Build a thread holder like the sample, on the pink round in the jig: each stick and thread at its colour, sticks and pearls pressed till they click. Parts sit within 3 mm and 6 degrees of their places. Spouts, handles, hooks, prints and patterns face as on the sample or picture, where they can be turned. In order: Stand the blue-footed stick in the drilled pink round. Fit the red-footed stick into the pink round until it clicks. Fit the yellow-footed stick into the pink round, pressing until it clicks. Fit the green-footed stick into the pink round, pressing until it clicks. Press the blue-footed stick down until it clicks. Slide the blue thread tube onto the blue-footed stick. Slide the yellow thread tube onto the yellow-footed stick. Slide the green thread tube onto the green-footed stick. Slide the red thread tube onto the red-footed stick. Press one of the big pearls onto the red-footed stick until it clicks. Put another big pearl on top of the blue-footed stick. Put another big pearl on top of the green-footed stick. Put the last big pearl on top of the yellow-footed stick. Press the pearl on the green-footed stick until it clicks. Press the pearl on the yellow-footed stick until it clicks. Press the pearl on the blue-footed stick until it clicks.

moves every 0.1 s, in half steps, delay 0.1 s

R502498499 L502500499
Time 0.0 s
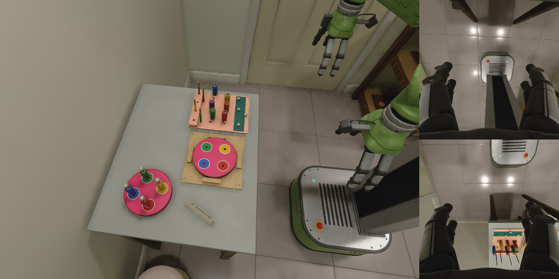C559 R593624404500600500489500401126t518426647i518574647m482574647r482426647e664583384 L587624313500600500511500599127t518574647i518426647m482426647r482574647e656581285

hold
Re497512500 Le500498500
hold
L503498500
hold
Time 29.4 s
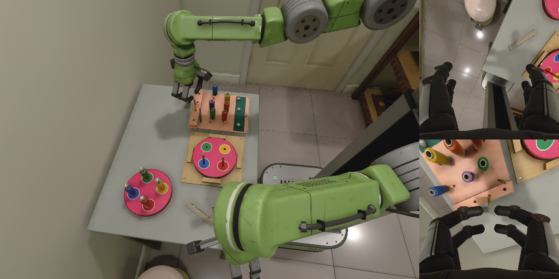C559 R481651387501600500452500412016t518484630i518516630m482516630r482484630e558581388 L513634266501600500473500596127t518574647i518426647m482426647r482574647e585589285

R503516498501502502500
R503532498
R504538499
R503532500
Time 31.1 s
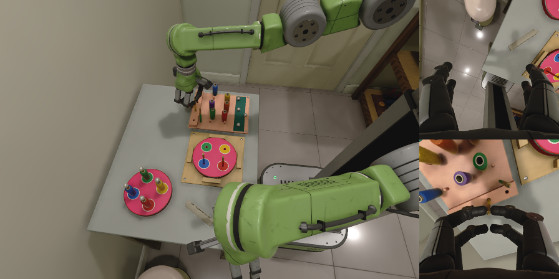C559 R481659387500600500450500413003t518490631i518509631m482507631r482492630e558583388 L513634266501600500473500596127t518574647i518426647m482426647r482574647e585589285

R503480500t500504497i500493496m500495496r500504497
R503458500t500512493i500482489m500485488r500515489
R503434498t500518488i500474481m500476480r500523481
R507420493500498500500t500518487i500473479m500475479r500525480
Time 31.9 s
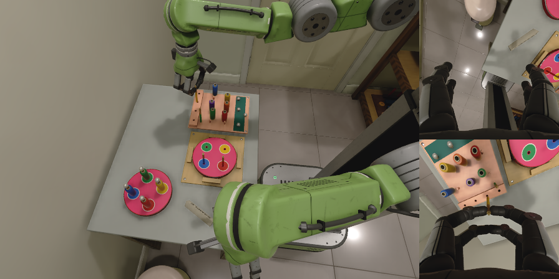C559 R485636381499600500451500413000t519492630i518508630m482504629r482494629e564578384 L513634266501600500473500596127t518574647i518426647m482426647r482574647e585588285

R556500416
R556520416
R554532417
R554534420
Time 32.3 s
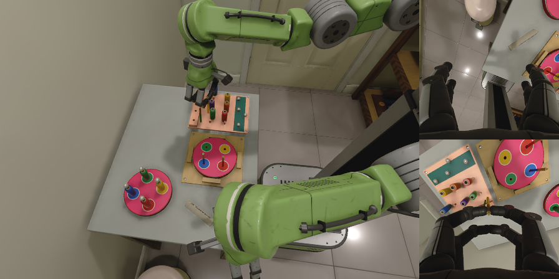C559 R495636366499600501451500413000t519492630i518508631m482504629r482494629e571580380 L513634266501600500473500596127t518574647i518426647m482426647r482574647e585588285

R552536424
R547538432
R536536450
R521528471
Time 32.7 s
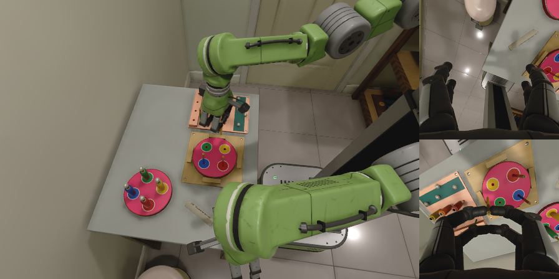C559 R505644349500600501451501413000t519492630i518508631m482504629r482494629e578584375 L513634266501600500473500596127t518574647i518426647m482426647r482574647e585588285

R511516487
hold
hold
hold
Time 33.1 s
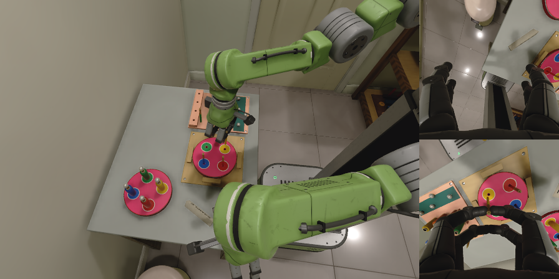C559 R508648345500600501451500413000t519492630i518508631m482504629r482494629e580585374 L512634266501600500473500596127t518574647i518426647m482426647r482574647e585588285

hold
R501514502496500501500
R500528503492500503500
R501534504494500502500
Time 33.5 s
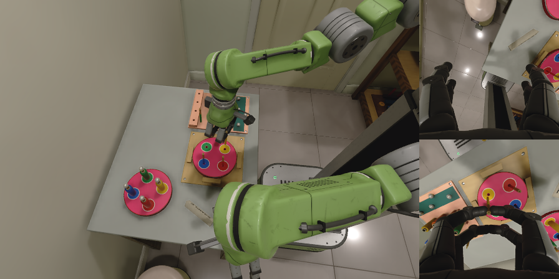C559 R508649345500600499451499413000t519492630i518508631m482504629r482494629e580586375 L513634266501600500473500596127t518574647i518426647m482426647r482574647e585588285

R502530503
R503522500
R503516500
R503512500
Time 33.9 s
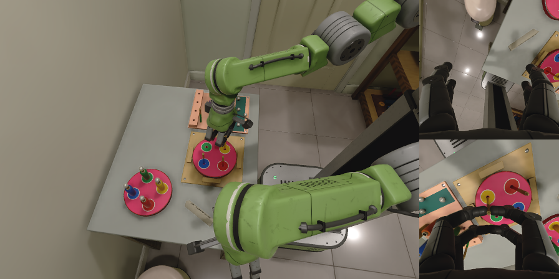C559 R508655345499600497451497413000t519492630i518508631m482504629r482494629e580588375 L513634266501600500473500596127t518574647i518426647m482426647r482574647e585588285

R503512500
R504514502
R505516504
R502518503
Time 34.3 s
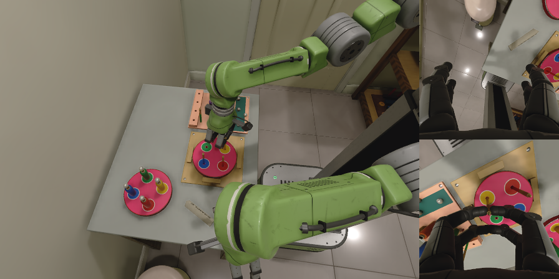C559 R508657345499600496451496413001t519492630i518508630m482504629r482494629e580589375 L513634266501600500473500596127t518574647i518426647m482426647r482574647e585588285

R505522504500500500500
R507522503
hold
hold
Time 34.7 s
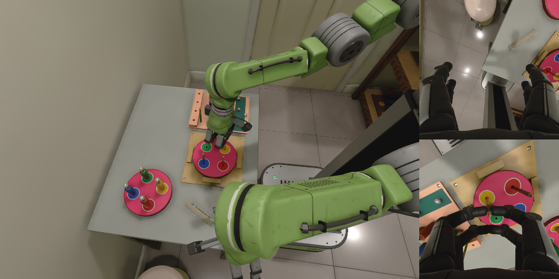C559 R507658345498600496451495413001t519491629i518508630m482504629r482494629e580589375 L513634266501600500473500596127t518574647i518426647m482426647r482574647e585588285

hold
R504510502t500510494i500484491m500486491r500514491
R503500500t500500501i500499500m500499500r500501500
Rt500499500i500500501m500501500r500499500
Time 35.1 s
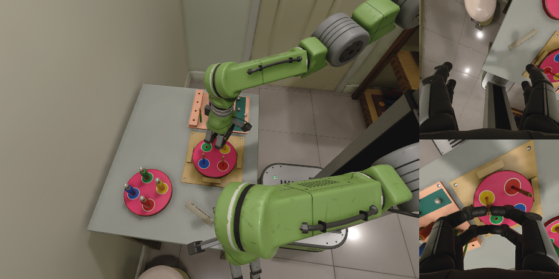C559 R507658345499600496451496413001t519491629i518508630m482504629r482494629e580589375 L513634266501600500473500596127t518574647i518426647m482426647r482574647e585588285

R503500500t500498500i500501500m500501500r500499500
Rt500498499i500502499m500501499r500499499
R504498502t500497499i500503499m500502499r500498499
R504490502503500500500t500493500i500508500m500509500r500493500
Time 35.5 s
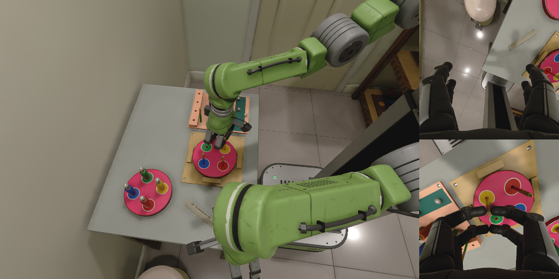C559 R507658345499600496451496413005t519489629i518510630m482507630r482492629e580589375 L512634266501600500473500596127t518574647i518426647m482426647r482574647e585588285

R504484502504500499500t500494501i500506501r500492501
R504482502504500499500t500497501m500507501
R504482502503500498500t500500501
R504488502
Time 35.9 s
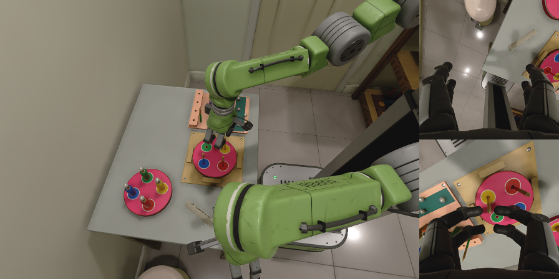C559 R508655346500600499451499413017t519483630i518516631m482515630r482484630e580587375 L513634266501600500473500596127t518574647i518426647m482426647r482574647e585588285

Rr500499501
R503498500
hold
Rt500503500i500497500m500498500r500503500
R500498500501500502500t500505500i500495500m500496500r500505500
R499498498i500495500m500496500r500505500
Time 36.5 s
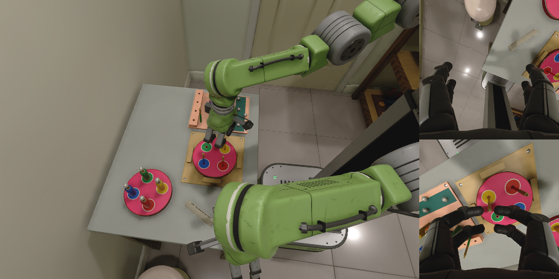C559 R508654345500600500451500413014t519485630i518515631m482515630r482485631e580587375 L513634266501600500473500596127t518574647i518426647m482426647r482574647e585588285

Rt500504500i500495500m500496500r500505500
Rt500503500i500495500m500496500r500505500
Rt500503500i500495500m500496500r500505500
Rt500503500i500495500m500496500r500505500
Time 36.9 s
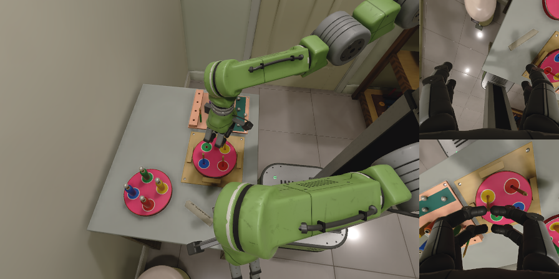C559 R508654345500600500451500413003t519490630i518509631m482510630r482491631e579587374 L513634266501600500473500596127t518574647i518426647m482426647r482574647e585588285

Rt500504500i500496500m500495500r500504500
Rt500499500i500499499m500499500r500501499
Rt500506495i500488492m500490494r500511493
Rt500513490i500478483m500481485r500520484
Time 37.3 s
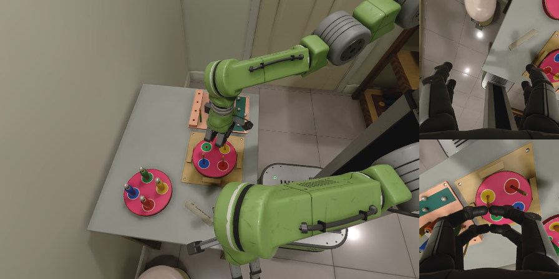C559 R508654345500600500451500413000t519491631i518507631m482507630r482494630e579587374 L513634266501600500473500596127t518574647i518426647m482426647r482574647e585588285

R501500502t500519485i500473476m500475478r500526477
Rm500476480r500525479
Rt500519485i500472476m500475480r500525479
hold
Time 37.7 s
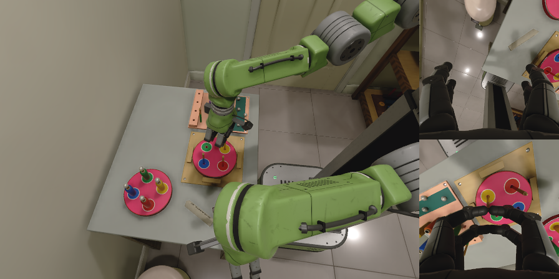C559 R508654345500600500451500413000t519491630i518507631m482506629r482496629e579587374 L513634266501600500473500596127t518574647i518426647m482426647r482574647e585588285

hold
R504508502
R505516504
R508522504
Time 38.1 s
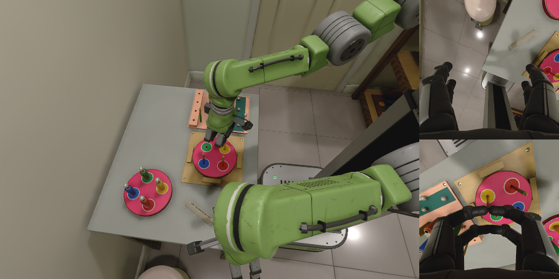C559 R507654345499600500451500413000t519491630i518508631m482506629r482496629e579587374 L513634266501600500473500596127t518574647i518426647m482426647r482574647e585588285

R509530506
R509536506
R509536506
hold
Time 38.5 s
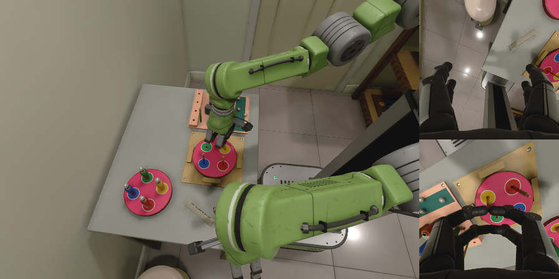C559 R508656345499600499451499413001t519491629i518508629m482506629r482496629e579588375 L513634266501600500473500596127t518574647i518426647m482426647r482574647e585588285

hold
hold
R506524505
R505518504
R504512502
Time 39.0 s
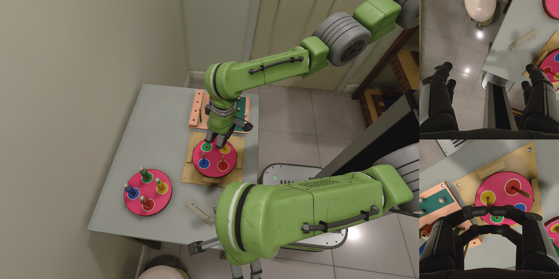C559 R508656345499600499451499413001t519491628i518508629m482506629r482496629e579588375 L513634266500600500473500596127t518574647i518426647m482426647r482574647e585588285

R503508500
hold
R504508502
hold
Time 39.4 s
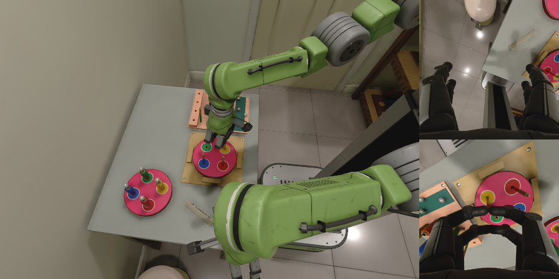C559 R508656345500600500451500413001t519491629i518508630m482506629r482496629e579588374 L513634266501600500473500596127t518574647i518426647m482426647r482574647e585588285

hold
R504504502t499515491i500477484m500480486r500520485
R503500500t500505497i500491496m500492496r500508496
R501500502t500499500i500499500m500499500r500501500
R501500502501502502500t500498499i500501500m500501500r500499500
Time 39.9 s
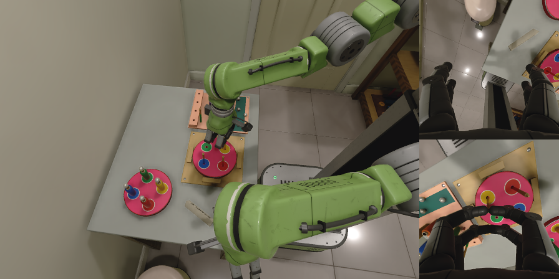C559 R508656345500600500451500413001t519491630i518508630m482506629r482495630e579587374 L513634266501600500473500596127t518574647i518426647m482426647r482574647e585588285

Rt500498499i500503499m500502499r500499499
R503496500500500500500t500497500i500504500m500502499r500498499
R503478500t500494501i500507501m500506500r500493500
R497460507i500506501m500507501r500491501
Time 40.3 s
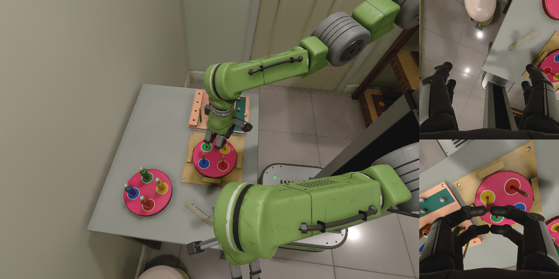C559 R508654345500600500450500413008t519487629i518511630m482510629r482492630e579587374 L513634266501600500473500596127t518574647i518426647m482426647r482574647e585588285

R480458534m500506501r500492501
R460470565t499499501i500503500m500504501
R447488584500498500500
R442502591r500499500
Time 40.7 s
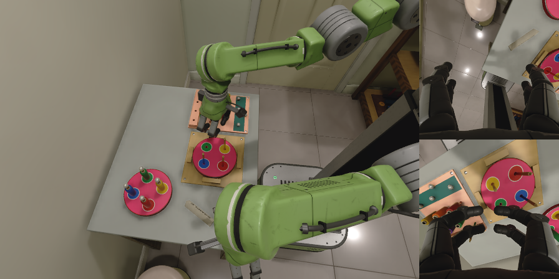C559 R502648354500600500450500413016t519484631i518516631m482515630r482484631e577585376 L513634266501600500473500596127t518574647i518426647m482426647r482574647e585588285

R440510592
R445510585e454500525
R460508568
R472504547
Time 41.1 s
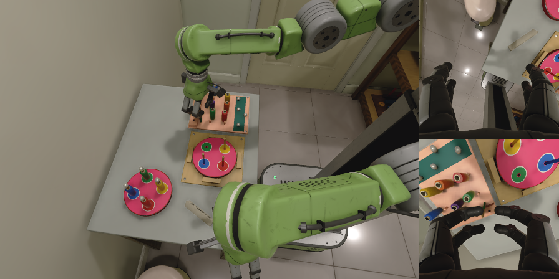C559 R490650372500600500451500413017t518484631i518517631m482516630r482484631e567583381 L512634266501600500473500596127t518574647i518426647m482426647r482574647e585588285

R486500525
hold
hold
hold
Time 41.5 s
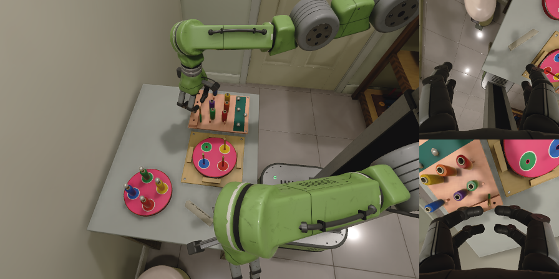C559 R487651377500600500451500413017t518484631i518517631m482516630r482484631e564583384 L513634266501600500473500596127t518574647i518426647m482426647r482574647e585589285

R502518499
R502534499
R503540500
R503534500
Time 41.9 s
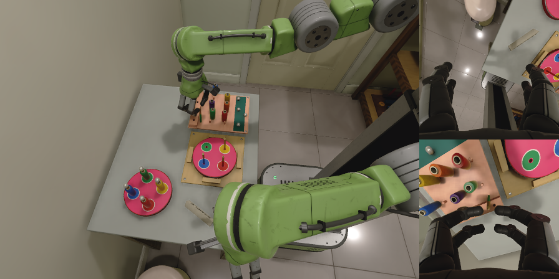C559 R487655376500600500451500413017t518484631i518517631m482516630r482484631e563584383 L513634266501600500473500596127t518574647i518426647m482426647r482574647e585589285

R503520500
hold
hold
Rt500503500i500497500m500497500r500503500
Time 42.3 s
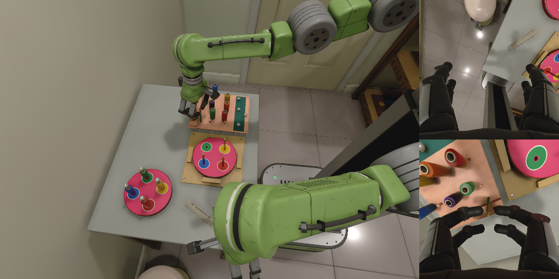C559 R487659376500600500451500413017t518484631i518517631m482516630r482484631e563586383 L513634266501600500473500596127t518574647i518426647m482426647r482574647e585589285

R504500502t500506500i500495500m500495500r500505500
Ri500495500r500505500
Rt500504500i500495500m500495500r500505500
Rt500503500i500495500m500495500r500505500
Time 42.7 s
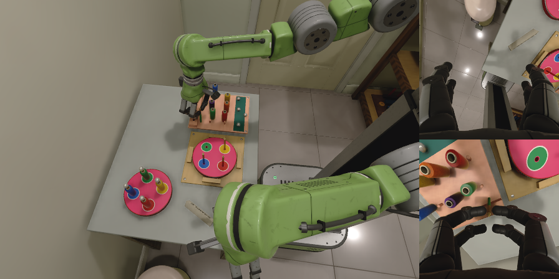C559 R487659376500600500451500413007t518489631i518512631m482512631r482488631e563586383 L513634266501600500473500596127t518574647i518426647m482426647r482574647e585589285

Rt500503500i500495500m500495500r500505500
Rt500499500i500499500m500495500r500505500
R503494500t500503497i500494496m500495497r500505497
R503480500t500510492i500484488m500486489r500515489
